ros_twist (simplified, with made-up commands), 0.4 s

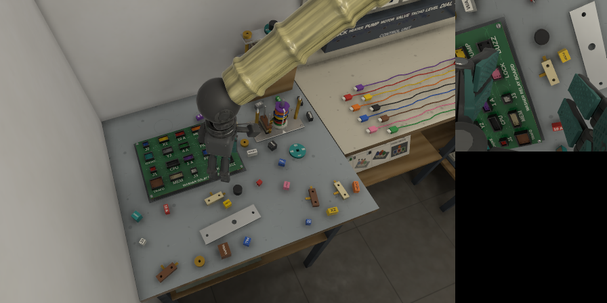R 714 -46 960, 0 -1 -100, -53 85 -1, 76. Base. Camera 396 246 1679, 39 -38 -84, -71 -70 -2

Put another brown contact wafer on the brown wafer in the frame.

twist: {linear: {x: -0.065, y: 0.269, z: -0.061}, angular: {x: 0.00, y: 0.00, z: -0.65}}
gripper: {position: 0.076}
cmd_vel: {linear: {x: 0.000, y: 0.000}, angular: {z: 0.000}}
